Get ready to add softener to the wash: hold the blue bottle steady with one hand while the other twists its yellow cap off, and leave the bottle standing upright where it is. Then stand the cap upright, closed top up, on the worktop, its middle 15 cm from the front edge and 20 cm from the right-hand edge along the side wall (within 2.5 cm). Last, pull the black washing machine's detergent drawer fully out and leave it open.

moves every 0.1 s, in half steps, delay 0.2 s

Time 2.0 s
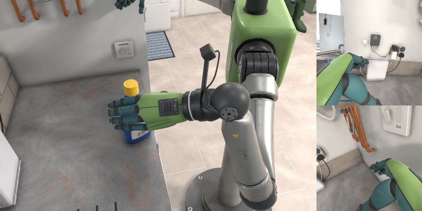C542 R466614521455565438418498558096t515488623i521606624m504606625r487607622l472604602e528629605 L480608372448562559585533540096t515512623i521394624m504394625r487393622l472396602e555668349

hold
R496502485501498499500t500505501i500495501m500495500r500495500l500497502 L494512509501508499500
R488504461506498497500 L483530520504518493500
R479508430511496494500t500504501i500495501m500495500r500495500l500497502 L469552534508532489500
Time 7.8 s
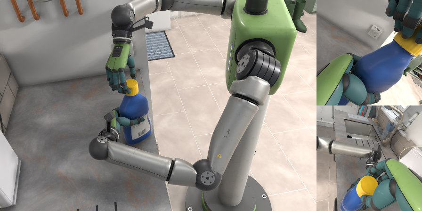C542 R468644439524597490465499406041t512520624i521576625m504577626r488569622l472585610e497617543 L468680439576534555559501419054t516489625i520419625m503420625r487420621l472421609e525683373

R500506500501484499500e501494484
Rt504538486e500498494
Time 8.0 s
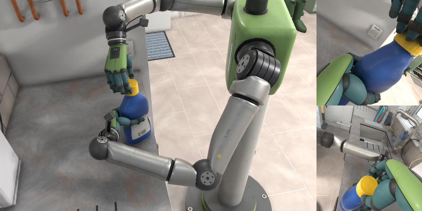C542 R468644439525597494480499402041t513520624i521576625m504577625r488569622l472585610e497615538 L468680439576534555559501419054t516489625i520419625m503420625r487420621l472421609e525683373

hold
Rt504536488i499477494m501485496
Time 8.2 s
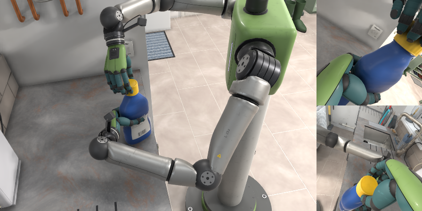C542 R468644439526597495487498401041t513520624i521576625m504577625r488569622l472585610e497615537 L468680439576534555559501419054t516489625i520419625m503420625r487420621l472421609e525683373

R500504503t502518496i499489498m500493498 Lt502457487l500504500
Rt499500500i499500500m499500500
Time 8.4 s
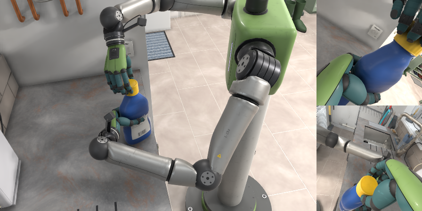C542 R468644439526597495487498401041t513520624i522576625m504577625r488569622l472585610e497614537 L468680439576534555559501419054t516489625i520419625m503420625r487420621l472421609e525683373

R500504500t500499500i500501500m500501500r500501500l500501500e503484497
Rt500499500i500501500m500501500r500502500e503480497
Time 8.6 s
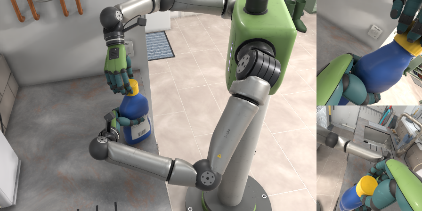C542 R468644439526597495487498401042t513519624i522576625m504577625r488569622l472585610e497614537 L468680439576534555559501419054t515489625i520419625m503420625r487420621l472421609e525683373

R501504501503512500500t500499500i500502500m500502500r500503500l500503500
R500502503503532500500t500498500i500503500m500503500r500504500l501501500
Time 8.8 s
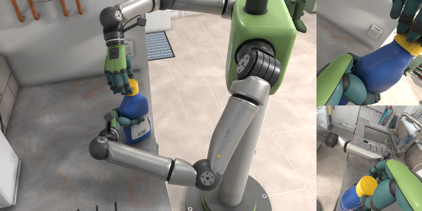C542 R468644439526596495487498401045t513517624i521577625m504578626r488569622l472585610e498613537 L468680439576534555559501419054t515489624i520419625m503420625r487420621l472422609e525683373

R500500503501554501500t501490500i500509500m500508500r500513500l500507498
R500498503499574501500t501487500i500512500m500512500r500514500l500511496
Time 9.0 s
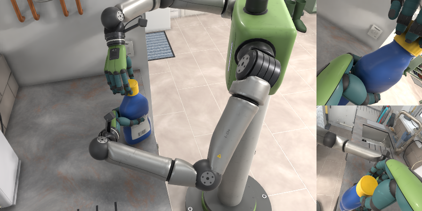C542 R468645439526597494480500402047t513516624i521579625m504579626r488572622l472588610e498611537 L468680439576534555559501419054t515489624i520419625m503420625r487420621l472422609e525683373

R501498504499582501500t501491500i500508500m500508500r500513500
R503500503499582501500i500501500m500502500l500504498
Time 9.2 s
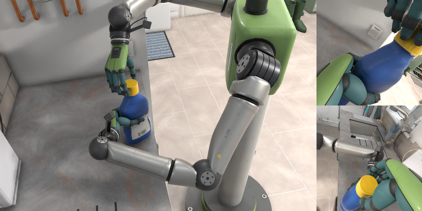C542 R468645439523597489458500409058t514511624i522585626m504584626r488580622l472591608e499608542 L468680439576534555559501419054t515489624i520419625m503420625r487420621l472422609e525683373

R504500501499580501500t501500500l500499500
R503498503497580500500l500498501e538420464
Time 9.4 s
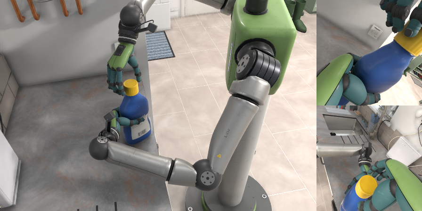C542 R468645439519597483431500427070t514505624i522590626m504590626r488588622l472598606e502598546 L468680439576534555559501419054t515489624i520419625m503420625r487420621l472422609e525683373

R503498500499582499500l500499501e516466460
R501500499499586499500l500499500e491512455
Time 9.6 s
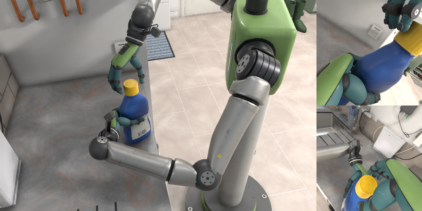C542 R469645439512597478413500451069t515505624i522588626m504589626r488589622l473594607e507587544 L468680439576534555559501419054t515489624i520419625m503420625r487420621l472422609e525683373

R503500497499594501500l500498501e477542441
R503498497499582501500l500497501e475552440
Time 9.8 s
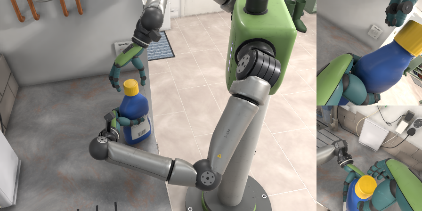C542 R469645439506597475402501480068t515505624i522588626m504589626r488589622l473594607e509583540 L468680439576534555559501419054t515489624i520419625m503420625r487420621l472422609e525683373

R506500497499562501500l500498501e484540445
R503502500500536500500e494518463 Lt501457487m501512497
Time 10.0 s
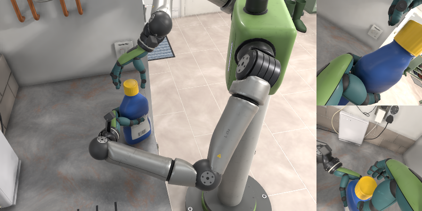C542 R468645440499597474400500506068t515505624i522588626m504589626r488589622l473593608e507587534 L468680439576534555559501419054t515489624i520419625m503420625r487420621l472422609e525683373

R501500499501514499500
R500500500
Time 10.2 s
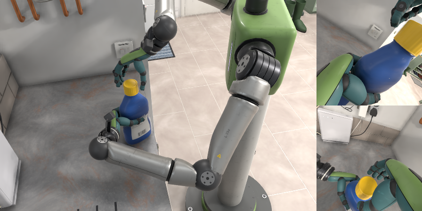C542 R469645439491596475405499533068t515505624i522588626m504589626r488589622l473591609e505591528 L468680439576534555559501419054t515489624i520419625m503420625r487420621l472422609e525683373

hold
Rt500501500m500499500r500499500l500499500
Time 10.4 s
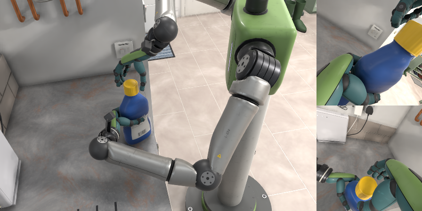C542 R469645439490597476407500536068t515505624i522588626m504589626r488589622l473591609e505592526 L468680439576534555559501419054t515489624i520419625m504420625r487420621l472422609e525683373

R500502500t500505500i499496500m500495500r500496500l500495501
Rl500495500
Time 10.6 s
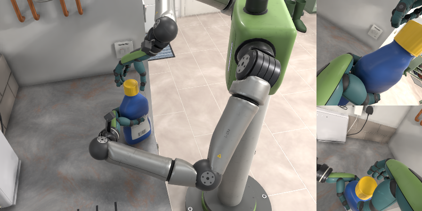C542 R469645439491597476407500536068t515505624i522588626m504589626r488589622l473591609e505592526 L468680439576534555559501419054t515489624i520419625m504420625r487420621l472422609e525683373

R500502500t500505500i500496500m500495500r500495500l500495500
Rt500504500i500496500m500495500r500495500l500496500
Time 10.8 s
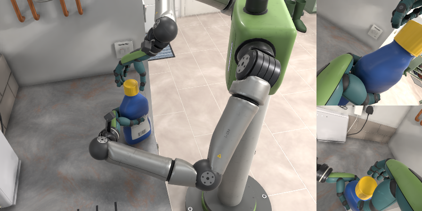C542 R469645439491597476407500536063t515508624i521586626m504586626r488587622l473587609e505592526 L468680439576534555559501419054t515489624i520419625m504420625r487420621l472422609e525683373

R501500499t500504500i500496500m500495500r500495500l500495500
Rt500504500i500495500m500494500r500495500l500495500
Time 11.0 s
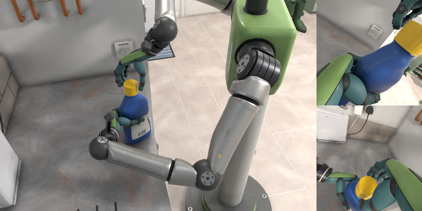C542 R469645439491597476407500536058t515511624i521584626m504583626r488584622l473584609e505592526 L468680439576534555559501419054t515489624i520419625m504420625r487420621l472422609e525683373

Rt500504500i500495500m500494500r500495500l500495500
Rt500504500i500495500m500494500r500495500l500495500
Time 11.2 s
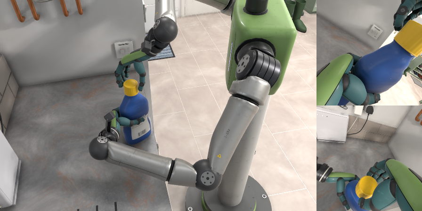C542 R469645439491597476407500536052t515513624i521581626m504580626r488581622l473581609e505592526 L468680439576534555559501419054t515489624i520419625m504420625r487420621l472422609e525683373

Rt500504500i500494500m500499500r500495500l500495500
Rt500501500i500498500m500498499r500494500l500496500
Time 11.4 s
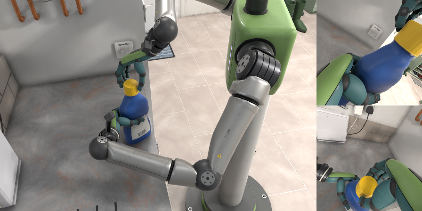C542 R469645439491597476407500536046t515515624i521578626m504576626r488577622l473578609e505592526 L468680439576534555559501419054t515489624i520419625m504420625r487420621l472422609e525683373

R500500500500492500500t501517497i500491498m500494498
R500500500500478500500t502532491i500483496m501490497
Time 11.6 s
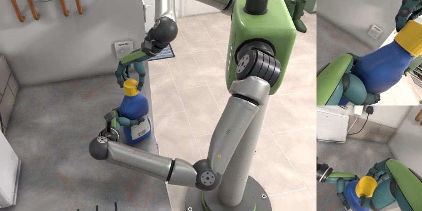C542 R469645439491597476407500536045t515516625i521576626m504576626r488574622l473574609e505592526 L468680439576534555559501419054t515489624i520419625m504420625r487420621l472422609e525683373

R499500501500454500500t503540486i499479494m501487496
R497500500501434499500t503538487
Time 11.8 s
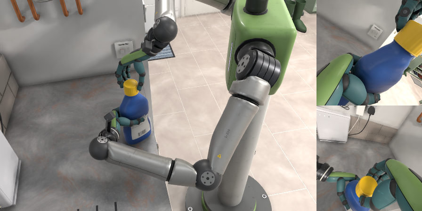C542 R469645439492597476405500531043t516517624i521576625m503575625r488571622l473573609e505592527 L468680439576534555559501419054t515489624i520419625m504420625r487420621l472422609e525683373

R496500501501422499500t503539486i499476494m501485496r500497500l500497500
R497500500500420500500m501484496e488540564
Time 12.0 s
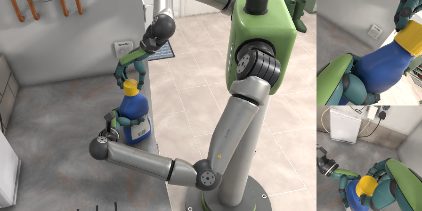C542 R469645439497597475401500511041t516519624i521576625m504576625r488571622l473573609e504593531 L468680439576534555559501419054t515489624i520419625m504420625r487420621l472421609e525683373

R497502500499420499500e488546552
R496502499500420497500
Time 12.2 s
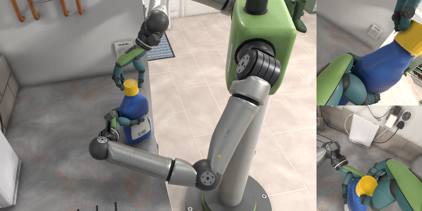C542 R469645439505597475402500481041t516519624i521576625m504576625r488569622l473571609e502597539 L468680439576534555559500419054t515489624i520419625m504420625r487420621l472421609e525683373

R496502499501420499500
R499502499501418499500
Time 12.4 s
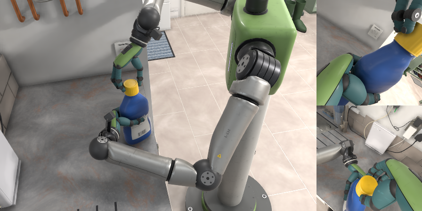C542 R469645439512597477412500453041t516520624i522576625m504576626r488568622l473570609e501602545 L468680439576534555559500419054t515489624i520419625m504420625r487420621l472422609e525683373

R500504497501420499500
R500506497501418499500e491530461
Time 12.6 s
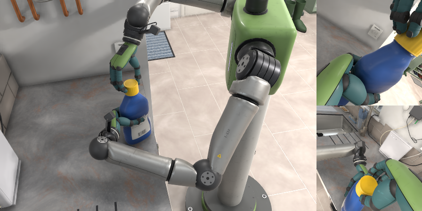C542 R468645439518597482430500429041t516519624i522576625m504575626r488568622l473570609e499609546 L468680439576534555559500419054t515489624i520419625m504420625r487420621l472422609e525683373

R501504499501430499500e498494456
R501504499501448499500e501482459
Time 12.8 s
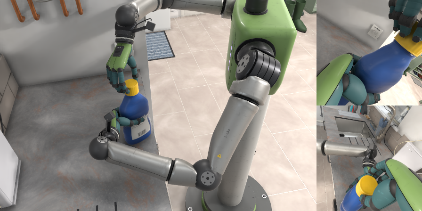C542 R468645439522597487448500415041t516519624i522576625m504575626r488568622l473570609e498615544 L468680439576534555559500419054t515489624i520420625m504420625r487420621l472422609e525683373

R501504499501468499500e502488472
hold
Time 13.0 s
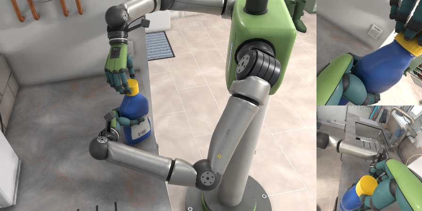C542 R468644439525597493477499403041t515520624i522576625m504576626r488568622l473570609e497615540 L468680439576534555559500419054t515489624i520420625m504420625r487420621l472422609e525683373

hold
Rt503535489i498478495m501486496
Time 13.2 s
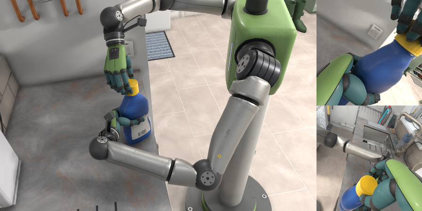C542 R468644439526596495486498401041t515519624i522576625m504575626r488568622l473570609e498614537 L468680439576534555559500419054t515489624i520420625m504420625r487420621l472422609e525683373

Rt501517497i499490499m500493499e503486497
R503502500t500499500i501500500m500500501
